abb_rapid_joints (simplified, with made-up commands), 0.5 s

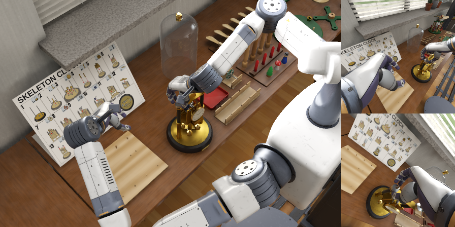R joints 99 10 -99 108 59 -85 98, 492 70 263, 0 0 -100, 100 5 0, 27, tips 15 26 124, 24 68 126, 6 67 125, -10 42 56, -22 42 51. L joints 48 68 -27 100 110 -77 12, 504 295 364, -24 -52 -82, -91 42 0, 21, tips 16 -22 124, 15 -72 126, 6 -43 74, -10 -40 66, -22 -39 59. Torso joints 717. Base. Camera -87 645 1322, 43 -40 -81, -70 -71 -2
T_ROB_R: MoveAbsJ [98.9,10.3,-98.6,107.9,59.3,-84.7,98.2], v10, fine, tool0;
T_ROB_R: g_MoveTo 26.8;
T_ROB_R: Set_thumb [14.9,25.6,124.3];
T_ROB_R: Set_index [23.8,67.5,125.7];
T_ROB_R: Set_middle [5.5,67.3,124.9];
T_ROB_R: Set_ring [-10.0,42.1,56.2];
T_ROB_R: Set_little [-21.8,41.5,50.9];
T_ROB_L: MoveAbsJ [48.4,68.0,-26.7,99.7,109.6,-76.6,11.8], v10, fine, tool0;
T_ROB_L: g_MoveTo 21.1;
T_ROB_L: Set_thumb [15.6,-21.8,124.5];
T_ROB_L: Set_index [15.5,-72.4,125.7];
T_ROB_L: Set_middle [6.2,-43.3,74.2];
T_ROB_L: Set_ring [-10.1,-39.9,65.7];
T_ROB_L: Set_little [-21.5,-39.3,59.4];
Set_torso [717.5];
Set_base [0.0,0.0,0.0];

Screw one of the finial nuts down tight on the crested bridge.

T_ROB_R: MoveAbsJ [96.8,23.0,-98.1,106.2,76.0,-49.9,31.5], v150, fine, tool0;
T_ROB_R: g_MoveTo 29.3;
T_ROB_R: Set_thumb [14.9,24.9,123.3];
T_ROB_R: Set_index [23.8,68.6,125.8];
T_ROB_R: Set_middle [5.5,68.4,124.9];
T_ROB_R: Set_ring [-10.0,40.1,62.2];
T_ROB_R: Set_little [-21.3,39.9,55.6];
T_ROB_L: MoveAbsJ [48.3,68.1,-26.7,99.6,109.6,-76.6,11.7], v10, fine, tool0;
T_ROB_L: Set_thumb [15.9,-21.7,124.5];
T_ROB_L: Set_index [15.4,-72.2,125.7];
T_ROB_L: Set_middle [6.1,-43.5,73.8];
T_ROB_L: Set_ring [-10.1,-40.0,65.8];
T_ROB_L: Set_little [-21.3,-39.3,59.1];
Set_base [0.0,0.1,0.0];
